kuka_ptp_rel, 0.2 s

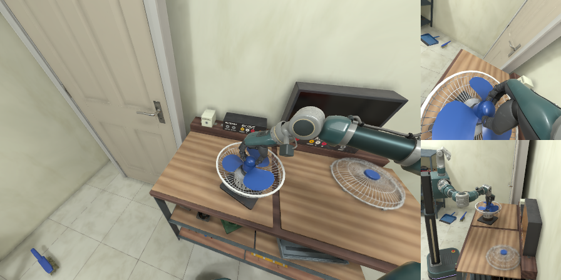R joints 124 78 -124 122 102 -50 -9, 450 -211 192, 0 1 -100, 66 75 0, 28, tips 15 24 124, 24 66 125, 6 67 125, -10 42 56, -22 41 51. Torso joints 716. Base. Camera 134 -17 594, 74 -10 -67, -14 -99 0

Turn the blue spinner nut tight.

PTP_REL {A1 0.72, A2 0.44, A3 0.01, A4 5.70, A5 -17.38, A6 -2.47, A7 29.09}
GRIP(13.2)
